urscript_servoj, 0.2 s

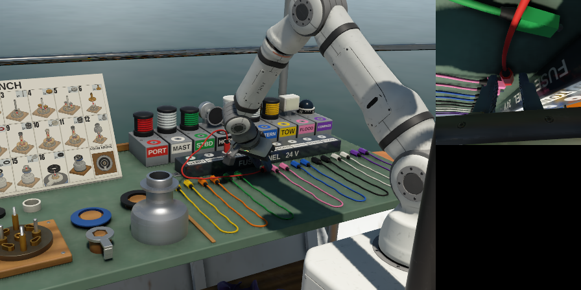R joints -11 43 104 118 -44 -50, 638 -27 873, 24 -58 -78, 92 38 0, 28. Torso joints 497. Camera -517 771 1429, 82 -46 -34, -48 -88 3
servoj([-0.1947, 0.7472, 1.8148, 2.0511, -0.7709, -0.8811])
rq_move(189)
set_torso([0.497])

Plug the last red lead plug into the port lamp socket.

servoj([-0.1957, 0.7538, 1.8159, 2.0430, -0.7677, -0.8695])
